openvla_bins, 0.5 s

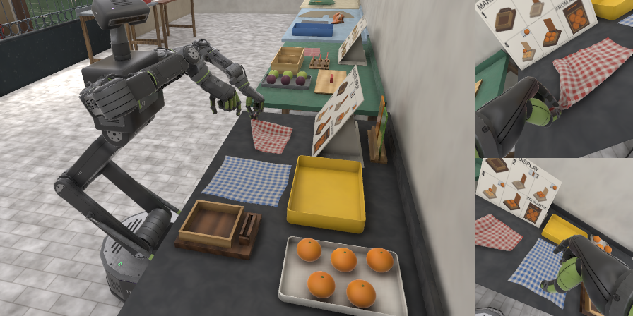R -37 -159 1216, 8 76 65, 97 10 -24, 45, tips 15 6 124, 15 87 126, 7 44 74, -10 40 66, -21 39 60. L 79 -190 1636, -2 93 36, -98 -10 19, 0, tips 15 -36 124, 17 -51 124, 6 -45 63, -10 -43 56, -22 -42 51. Base. Camera 711, -2 -86 -51

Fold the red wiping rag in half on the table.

129 131 125 129 128 128 119 128 128 128 128 128 128 128 128 128 128 128 128 128 128 128 128 129 125 129 128 128 0 128 128 128 128 128 128 128 128 128 128 128 128 128 128 128 101 147 130
